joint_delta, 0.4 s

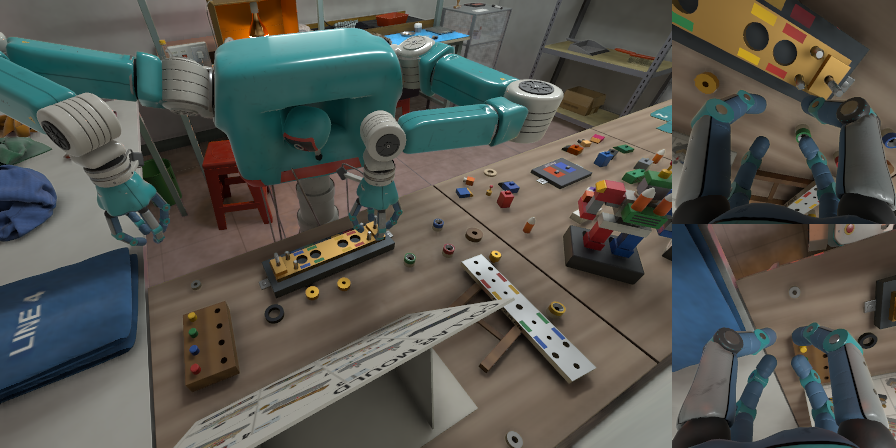R joints 126 104 -121 135 105 -78 8, 308 -377 184, 0 0 -100, 78 63 0, 24, tips 0 -18 123, 19 0 123, 0 19 123, -19 0 123. L joints 84 35 -72 117 -94 89 -90, 348 59 106, 1 -1 -100, -99 13 -1, 45, tips 0 29 123, 30 0 124, 0 -29 124, -30 0 124. Torso joints 384. Base. Camera 803 -151 576, -71 19 -68, 29 96 -3

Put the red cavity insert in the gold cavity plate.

R500500500500500500501501t500500500i500500500m500499500r500500500 L460629516540510497573497t500498500i499500500m500501500r502500500 B500500500
